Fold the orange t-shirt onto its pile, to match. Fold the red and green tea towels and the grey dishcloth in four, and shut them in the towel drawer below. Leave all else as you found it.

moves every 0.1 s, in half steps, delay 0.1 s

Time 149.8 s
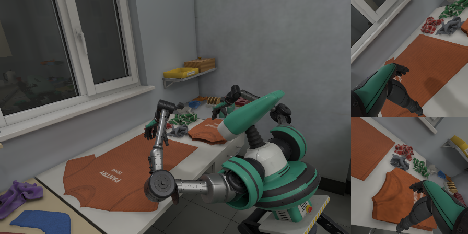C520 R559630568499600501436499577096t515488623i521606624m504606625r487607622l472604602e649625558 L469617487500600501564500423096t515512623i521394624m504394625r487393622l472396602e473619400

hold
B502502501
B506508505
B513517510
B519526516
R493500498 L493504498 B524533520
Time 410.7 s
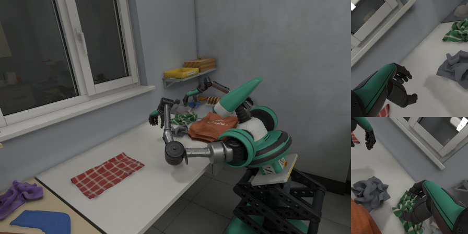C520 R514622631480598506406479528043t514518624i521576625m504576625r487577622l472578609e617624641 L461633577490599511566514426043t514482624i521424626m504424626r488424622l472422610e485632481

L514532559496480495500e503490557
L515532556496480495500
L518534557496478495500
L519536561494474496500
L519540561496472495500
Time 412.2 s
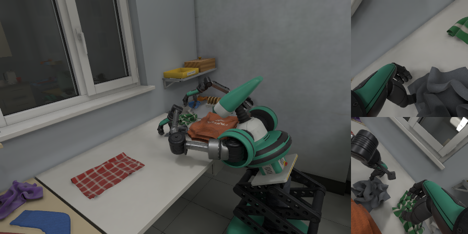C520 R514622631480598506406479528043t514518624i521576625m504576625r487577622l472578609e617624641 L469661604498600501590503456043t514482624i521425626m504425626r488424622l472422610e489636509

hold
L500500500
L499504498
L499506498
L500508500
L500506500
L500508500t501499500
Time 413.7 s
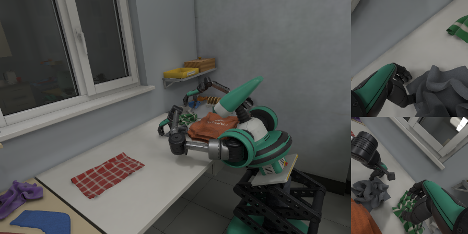C520 R514622631480598506406479528043t514518624i521576625m504576625r487577622l472578609e617625641 L469662604498600501590502456038t514480624i521427625m504427625r488429622l472427610e489637509

Lt501500500i500501500m500502500r500499500l500500499
Lt501496500i500502500r500502500l500503499
Lt501490498i500506499m500503499r500504500l500504500
Lt502479495i500511497m500506498
Lt503474492i499514496m500508498r500504500l500504500
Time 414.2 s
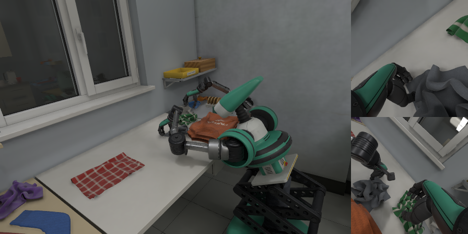C520 R514621631480598506406479528043t514518624i521576625m504576625r487577622l472578609e617625641 L469663604498600501590502456025t515472623i521433624m504431624r488432622l472430609e489637509

L500506500m500507499r499503500l500503500
Lt501492498m500505500r499504500l500504500
L500504500t500500501i500503500r500504500l500505500
L499506498t500504502i500502501m500501501r500505500l500505500
Lt499506503i501501501
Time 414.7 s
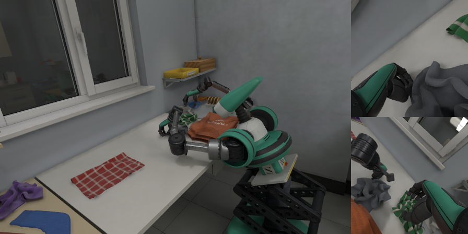C520 R514621631480598506406479528043t514518624i521576625m504576625r487577622l472578609e617624641 L469663604497600501590503456001t517456619i520442623m504439623r487438622l472437609e489637509

L500508500t499507503i501499501r500503500l501503500
L500510500t499507503i500499501m500500501r500502500
Li500498501m500499501l500501500
L502510499501500502500t499508502i500496501m500498501r500497500l500497500
Lt499508503i500496502r500495500l500495500
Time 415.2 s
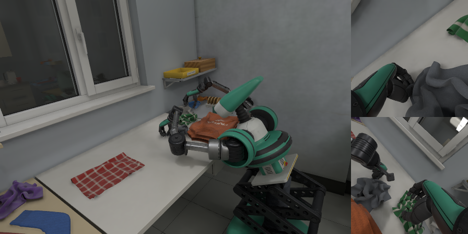C520 R514621631480598506406479528043t514518624i521576625m504576625r487577622l472578609e617624641 L469663604497600502590504456005t516461622i521442624m504439624r487442622l472440609e489637508

L502510499501502502500t499509503i500496502m500498501l500495500
L502510499499502503500t500507503i500496501r500501500l500501500
L500510500500500504500t500499501i500501500m500502500r500505500l500505500
L500510500501500504500t501490497i500506498m500505499
L500510500501500504500t502481492i500512496m501507497
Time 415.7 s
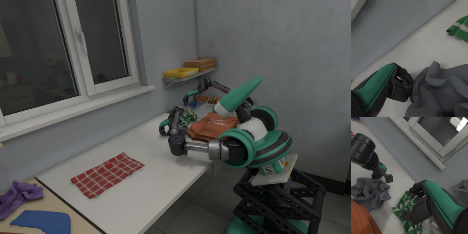C520 R515621631480598506406479528043t514518624i521576625m504576625r487577622l472578609e617625641 L469663604493600503589507455004t515459622i521441625m504440625r487442622l472440609e489638508

Lt503479490i499513495m501508497r500502499l500502500
L500506500501500502500
L502506499501500504500
L501508497501500504500r500501500l500501500
L499508498t503483492i500512496m500506498r500502500l500501500
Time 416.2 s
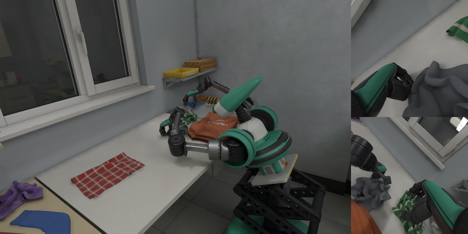C520 R514621631480598506406479528043t514518624i521576625m504576625r487577622l472578609e617624641 L469663604490599505589511456000t516455621i520442624m504442624r487444621l472442609e488638507

hold
Lt503482492l500501500
L500510500i499513495m500506497l500501500
Lr500501500l500502500
Lt502481491m501507498
Li500514495
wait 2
Li499515495r500501500
R496504501 L499506498m500507497
R492510501499502498500 L497498497500502500500t502480490l500501500
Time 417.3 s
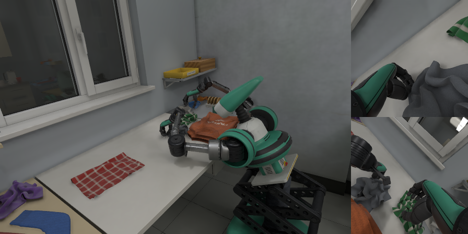C520 R514621631480598506406479528043t514518624i521576625m504576625r487577622l472578609e617625641 L469663604490599505589512456000t516455621i521442625m505443625r487447621l472445609e488638507

R483520500499506496500t501500500i500499500r500499500 L496486495500506500500i499515494m500508497
R476528499498508494500 L493472492500510500500r500501500
R471536498498508494500 L491464487500514500500l500501500
R467542498498510494500 L487468483501516502500t502479490
R461546500497512493500 L486476480501520502500i498516494
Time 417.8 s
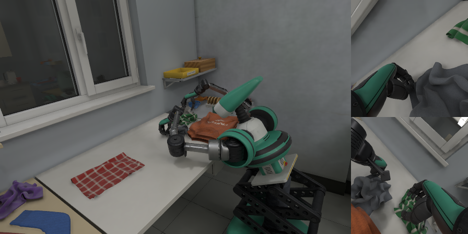C520 R509628631484599506407483533043t515518624i521575625m504576625r487576622l472578609e611626640 L467658602490599506585512449000t516455621i522443625m504447624r487448621l472446609e487637503

R459544499497512493500 L482482477501522504500
R458544497497512493500 L482484475503524503500m500506497r500501500l500501500
R460544496497512493500e463502488 L479486474503526501500i500517493
R460546496497512493500e463500487 L479486474503526501500t503479489
R460544496498512494500 L478488472503526501500
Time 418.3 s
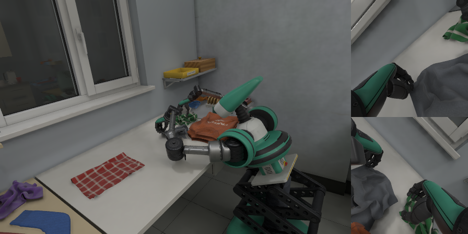C520 R499640630492600504410491544043t515518624i521575625m504576625r487576622l472578609e601627637 L462653596489599510572515432000t516454622i521442626m503447624r487449621l472447609e485637492

R462544495498512494500 L481488473503526501500i498517493m501505498
R467540493498512494500 L480490476501524502500
R474532493497510497500 L483492479500520500500
R481522496497508499500 L487496483502514499500r500501500
R489512498499504498500 L494496490502508499500
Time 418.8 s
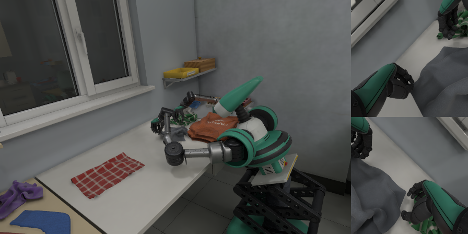C520 R490650628497600501415497552043t515518624i521575625m504576625r487576622l472578609e592629634 L457651590490599513557517419000t517454622i522442626m504449624r487449621l472447609e485639484

R496504500
R499500498
hold
hold
hold
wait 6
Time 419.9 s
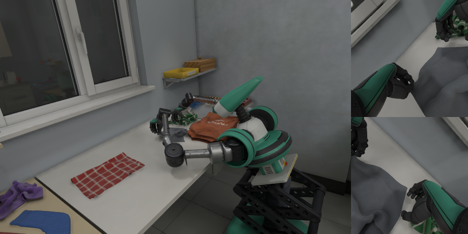C520 R489651628498600501415497553043t515518624i521575625m504576625r487576622l472578609e592629633 L457650589491599514555517418000t517454622i522442626m504449624r487450621l472447609e485639484

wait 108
R493500503
R482500505500498500500
R471502509500494500500
R464504512501492502500i500501500r500501500
R458508514501492502500
R454512515501492502500
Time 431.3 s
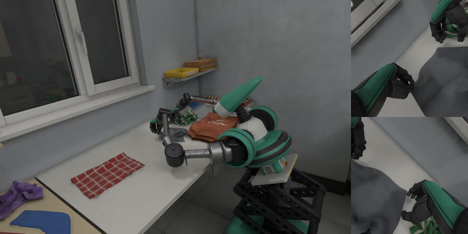C520 R483652630498600501413497550043t515518624i521576625m504576625r487576622l472578609e586629630 L457650589491599514555517418000t517454622i522442626m504449624r487450621l472447609e485639484

R454516515501492502500
R457520517501494502500
R466524513501496502500
R478528509
R490528506
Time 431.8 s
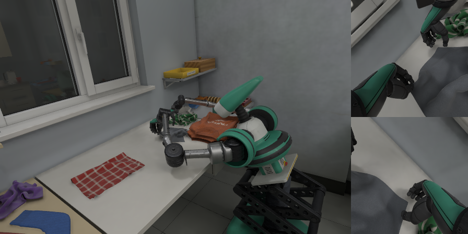C520 R472657634497600501411497545043t515518624i521576625m504576625r487577622l472578609e578632625 L457650589491599514555517418000t517454622i522442626m504449624r487450621l472447609e485639484

R496522501e501504502
R500510500
hold
hold
hold
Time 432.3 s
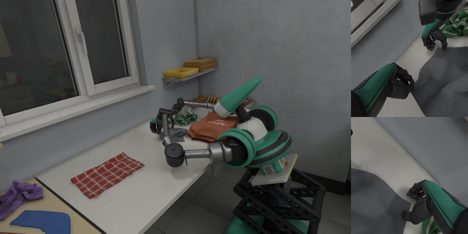C520 R471661635497600502411496545043t515518624i521576625m504576625r487577622l472578609e578632625 L457650589491599514555517418000t517454622i522442626m504449624r487450621l472447609e485639484

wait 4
R502500499
R502502499
R500506500
R500506500
R500506500
R500508500
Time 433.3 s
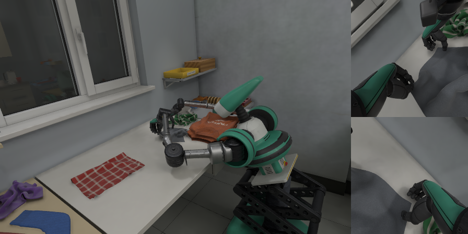C520 R471662635497600501411496545043t515518624i521576625m504576625r487577622l472578609e579633625 L457650589491599514555517418000t517454622i522442626m504449624r487450621l472447609e485639484

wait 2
R500510500t500501500r500497500l501498500
Rt500505500i500497500m500498500r500494500l501495500
R501508502t500503500m500497500r500497500l500497500
Rt501506500i500497500m500498500r500496500l500496500
R499508503t501500500i500499500r501500500l499500500 L498500501
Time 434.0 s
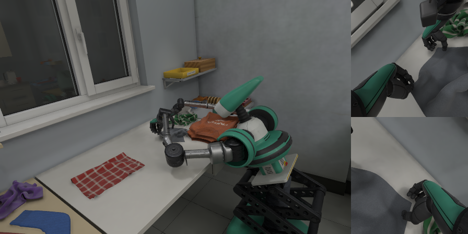C520 R471662634497600501411497545039t515520624i521573625m504574625r487572622l472574609e578633625 L457650589491599514555517418000t517454622i522442626m504449624r487450621l472447609e485639484

Rt501503500i500498500m500499500r500498500l500498500
Rt501511498i500494499m500496499r500496500l500496500
Rt500503500i500497500m500497500r500499500l500499500
Rt500506500i500497500m500498500r500496500l500497500
Rt500496501i500501500r500499500l501500500
Rt500499500i500499500r500498500l500498500
Rt500505499i500497499m500498499r500497500l500496500
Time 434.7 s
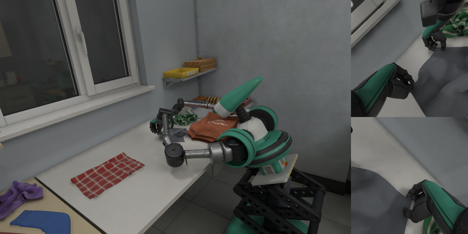C520 R471662634497600501411497545029t515526624i521569625m504570625r488568622l473570609e578633625 L457650589491599514555517418000t517454622i522442626m504449624r487450621l472447609e485639484

R500508500t501510498i500494499m500496499
Rt500498501i500501500m500500501r500501500l500501500
Rt500498501i500502501m500501501r500501500l500501500
R501508502t500504500i500498500m500498500r500498500l500498500
Rt501513496i500491498m500495498
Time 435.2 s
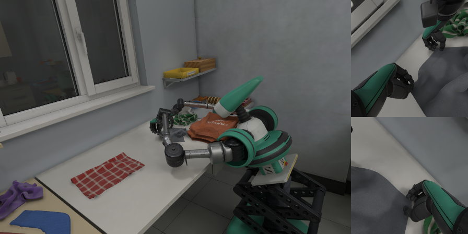C520 R471662634497600501411496545022t515531623i521567625m504569625r488566622l472568609e579633625 L457650589491599514555517418000t517454622i522442626m504449624r487450621l472447609e485639484

R501508502501500502500t502519494i500488497m500493498r500497500
R500508500501500504500t502519493i499488497m500493498r500497500l500497500
R500506500503500503500
R502506499503500503500t501511495i500491497m500495499r500497500l500497500
R503508501501500504500t501511496r500497500l500497500
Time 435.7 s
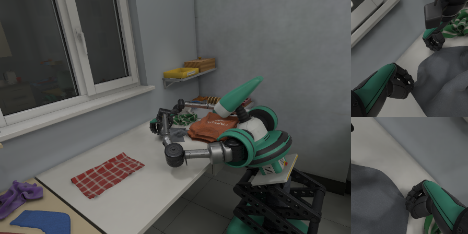C520 R471663634494600503411493545000t516546619i520558623m504560623r488561622l472563609e580634626 L457650589491599514555517418000t517454622i522442626m504449624r487450621l472447609e485639484

R503508501501500504500t502512495i500490497m500496500r500497500l500497500
R502510499501500504500t502513495i499489497r500497500l501497500
R500510500501500504500t501513494i499488496m501496499r500497500
R500510500503500503500t501514494i499487496m501496499l500498500
R500510500503500503500t502515493m501495498r500498500l500498500
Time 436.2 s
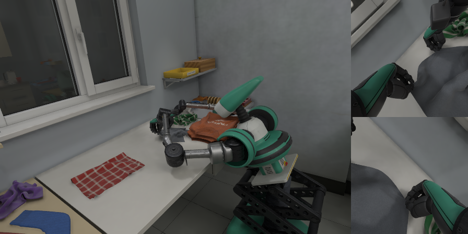C520 R471663635489599505411488544000t517546620i521558624m504558624r488557622l473559609e582635628 L457650589490599514555517418000t517454622i522442626m504449624r487450621l472447609e485639484

Ri499487495l500498500
R500510500501500502500t502516492i499486495m500495498r500498500l500498500
hold
hold
Rm500495498
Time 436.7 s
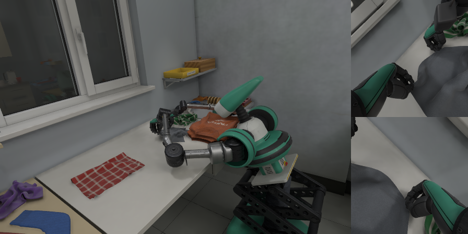C520 R471663635487599506411486544000t517546620i521557625m504557624r488553622l472555609e583635629 L457650589490599514555517418000t517454622i522442626m504449624r487450621l472447609e485639484

Rt502517492r500499500l500499500
Ri499486495m500495498
hold
Ri499485495m500494498
Rt502518492r500499500l500499500
Ri499485494
Rt502519491i499484494m501494498r500499500l500499500
Rr500499500l500499500
hold
Rt502520490r500499500
Ri499483493l500499500
Rm500493496e503482501
Re507462502 Le499494498
Rm501493497e508456499
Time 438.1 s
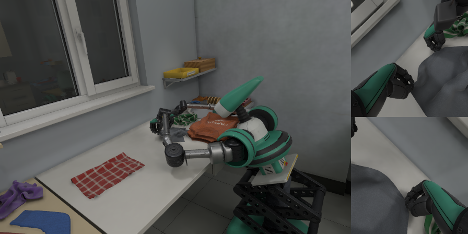C520 R471662635487599506411485544000t517546621i522557625m504555624r488551622l472553609e584631629 L457650589491599514555517418000t517454622i522442626m504449624r487450621l472447609e484639483

Re502456495
Re503456492
Re503456490
Re502460489
Rr500499500
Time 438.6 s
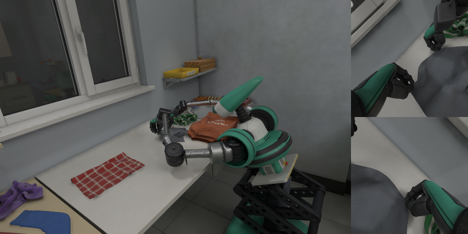C520 R471662635487599507411485544000t517546621i522557625m504555625r488551622l472553609e585620627 L457650589490599514555517418000t517454622i522442626m504449624r487450621l472447609e484638483

hold
hold
hold
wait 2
R501502497 L496496501
R500490496500500500500 L494490502501500502500
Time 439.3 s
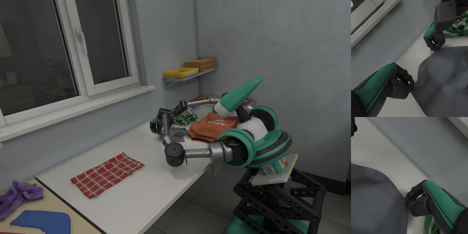C520 R471662635487599507411485544000t517546621i522557625m504555625r488550622l472553609e585619627 L457650589490599514555517418000t517454622i522442626m504449624r487450621l472447609e485638483

R502472495501498504500e509484501 L490482502503500503500
R503452492502498506500e515474499 L487474501503500503500
R506438489503498507500 L488464496506500504500
R508434486505498509500 L490458495508502505500t502478489
R510432488506496510500 L488454492508502505500
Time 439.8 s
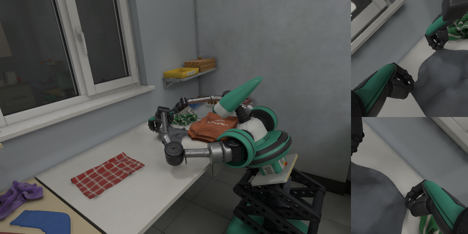C520 R472652633483598508411481542000t517546621i522557626m505554625r488550622l472553609e588613627 L454644589488598518554521419000t517454622i522442626m504449624r487450621l472447609e484636483

R512430487504496511500 L490452491509500507500
R514432486505496513500e525474503 L494448490512500508500l500501500
R515432483506496515500e529472504 L493446488512502508500
R515434483506496515500e529476504 L492444486514502508500
R516432481506496515500e527478503 L495442487514502508500
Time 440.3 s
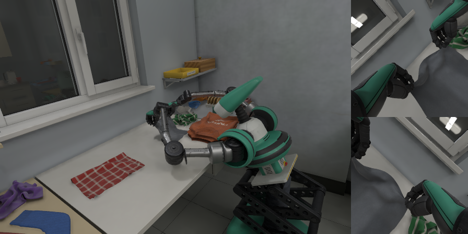C520 R475634629471595513413469538000t517546621i522557626m505554625r488550622l472553609e595607628 L451631587482595527551532421000t517454622i522442626m504449624r487450621l472448609e485633480

R516438481508496514500e527482503 L498448488514502508500
R515434483508496514500e524482501 L495442487514502508500i498518493
R514434482506496515500e524484501 L496440484514500508500
R515432479506496515500 L499440481514500509500
R514436480506496515500e515498505 L501440480514502509500
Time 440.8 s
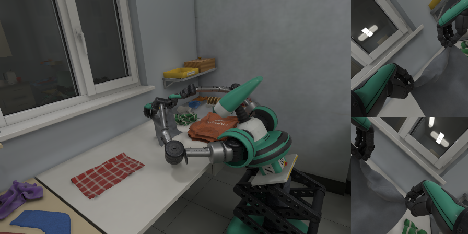C520 R478617625458589517417455533000t517546621i522557626m505554625r488550622l472553609e601602628 L450615584476589538548546425000t517454622i523442626m504449624r487450621l472448609e485631477

R514436480506496515500e513502506 L500442478514502509500
R513438478506496515500e513502506 L502440478514502508500
R514434475506496515500e508504505 L504440477514502508500
R513434473506496515500e508502503 L504436473514500508500
R513440473503496514500 L504442471512500508500
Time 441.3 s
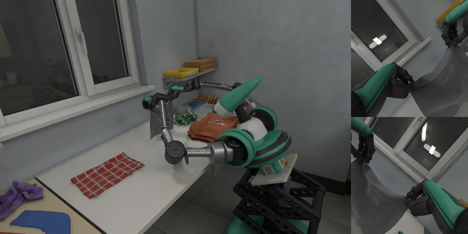C520 R482600619446582520423443527000t517547621i522557625m505555625r488550622l472553609e604603630 L450600578470581550543558431000t517454622i523442626m504449624r487450621l472448609e486629473

R510444475503498514500e501496497 L503446473512500508500
R508450477504498511500e496502500 L503454475509500507500e504490483
R505464481503498507500e494504500 L503464480508500503500
R505474485502498506500 L502472484505500502500
R503488492501500504500 L502488493
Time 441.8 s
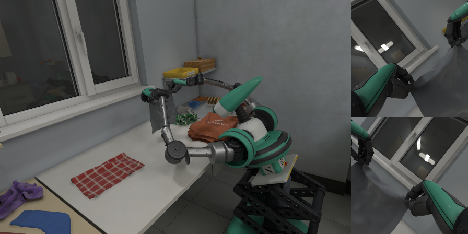C520 R484588613438576521428435524000t517547621i522556625m505555625r488550622l472553609e603602629 L451588572465575556539566436000t517454622i523442626m504449624r487450621l472448609e487627469

L501496497
hold
hold
hold
hold
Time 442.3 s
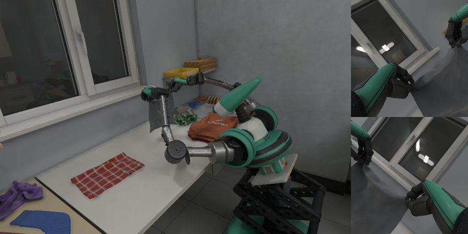C520 R484587613437575521429434524000t517547621i522556625m505555625r488550622l472553609e604602629 L451587572465575556539566436000t517454622i523442626m504449624r487450621l472448609e487627469

L500500500
hold
hold
hold
hold
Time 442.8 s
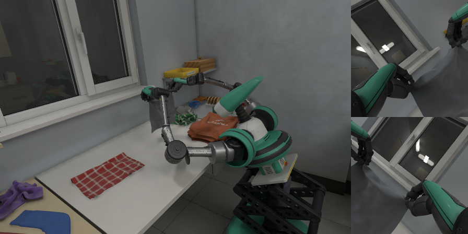C520 R484587613437575521429434524000t517547621i522556625m505555625r488550622l472553609e604602629 L451587572465575556539566436000t517454622i523442626m504449624r487450621l472448609e487627469

hold
hold
hold
hold
hold
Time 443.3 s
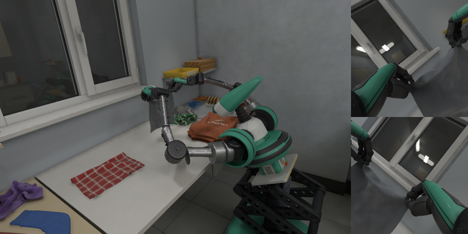C520 R484587613437575521429434524000t517547621i522556625m505555625r488550622l472553609e604602629 L451587572465575556539566436000t517454622i523442626m504449624r487450621l472448609e487627469

hold
hold
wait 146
B498503500
B493509500
B486517499
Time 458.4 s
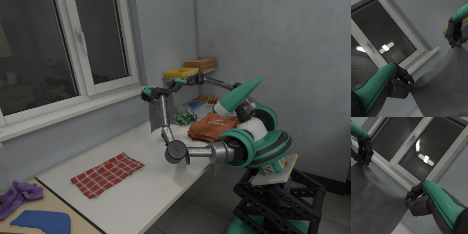C520 R484587612437575521429434524000t517547621i522556625m505555625r488550622l472553609e603602627 L451587571465575556539566436000t517454622i523442626m504449624r487450621l472448609e487627467

B480524499
B475531500
B470537500
B467542499
B464545499
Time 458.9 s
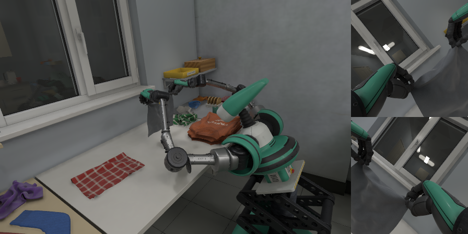C520 R484587590437575521429434524000t517547621i522556625m505555625r488550622l472553609e604602606 L451587549465575556539566436000t517454622i523442626m504449624r487450621l472448609e487627446

B462547499
R501498497 B461548499
B462547499
B464545499
B467542499
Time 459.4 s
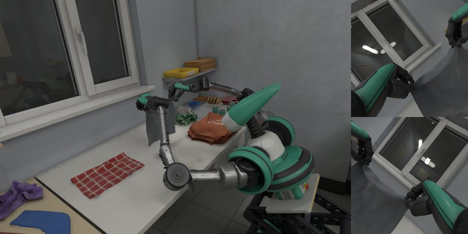C520 R485587559437575521429434524000t517547621i522556625m505555625r488550622l472553609e605602575 L452587518465575557539567436000t517454622i523442626m504449624r487450621l472448609e487627416

B471537499
B475530500
B481524500
B487516500
B493508500
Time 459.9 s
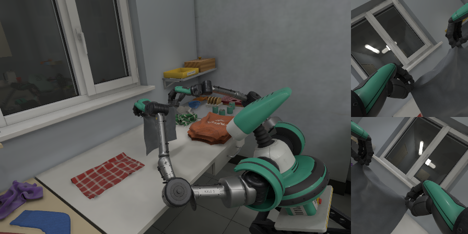C520 R485586540437575522429434524000t517547621i522556625m505555625r488550622l472553609e605602557 L452586500465575557539567436000t517454622i523442626m504449624r487450621l472448609e487627398

hold
hold
hold
hold
hold
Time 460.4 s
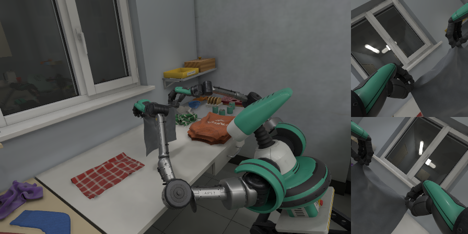C520 R485587540437575521429434524000t517547621i522556625m505555625r488550622l472553609e605602556 L452587499465575557539566436000t517454622i523442626m504449624r487450621l472448609e487627397

hold
hold
hold
hold
hold
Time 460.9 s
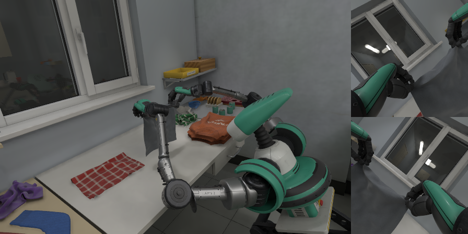C520 R485587540437575521429434524000t517547621i522556625m505555625r488550622l472553609e605602556 L452587499465575557539566436000t517454622i523442626m504449624r487450621l472448609e487627397

hold
R502502506 L502502506
R504508511499500498500 L504508511497500499500
R508516521499500496500 L508516521
R510520526499500496500 L510520526497500497500
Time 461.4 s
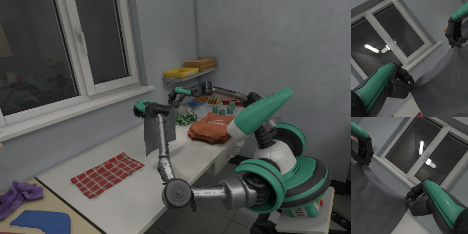C520 R486589542438576521428435524000t517547621i522556625m505555625r488550622l472553609e606603557 L453588501466576556539566436000t517454622i523442626m504449624r487450621l472448609e487627398

R513524534499500496500 L514524531495500498500
R516528535498498494500 L517526532495500498500
R518530536498498494500 L519528533495500498500
R521530533498500494500 L521530533497500497500
R524530534498500494500 L524530534497500497500
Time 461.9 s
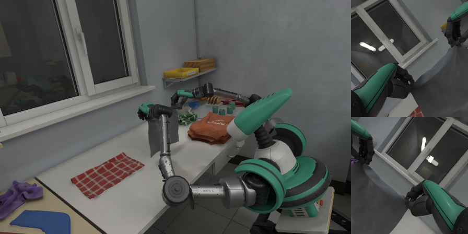C520 R490596551441579520425438525000t517547621i522556625m505555625r488550622l472553609e611608561 L457596510468579553541562433000t517454622i523442626m504449624r487450621l472448609e486628403

R526532535498500494500e533514513 L526532533495500498500
R528532534499500496500 L527534532495500498500
R529532532499500496500 L529532532497500497500e499502515
R527530526498500494500 L525528527497500497500e500500511
R525524520498500494500 L525522520
